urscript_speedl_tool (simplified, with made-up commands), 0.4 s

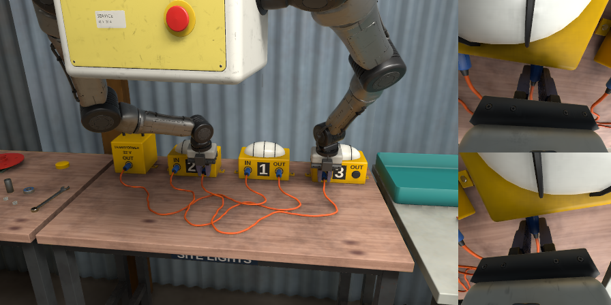R 307 543 1132, 4 97 24, 99 0 -15, 18. L -98 543 1193, 3 97 24, 99 1 -15, 18. Base. Camera 589, -1 37 93, 100 2 0

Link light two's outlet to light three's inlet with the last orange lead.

right: speedl(in_tool([0.002, -0.003, 0.000, 0.01, 0.00, 0.00]), a=5)
right: rq_move(255)
left: speedl(in_tool([-0.009, -0.002, -0.004, 0.01, -0.02, -0.03]), a=5)
left: rq_move(255)
set_base([0.000, 0.000, 0.000])
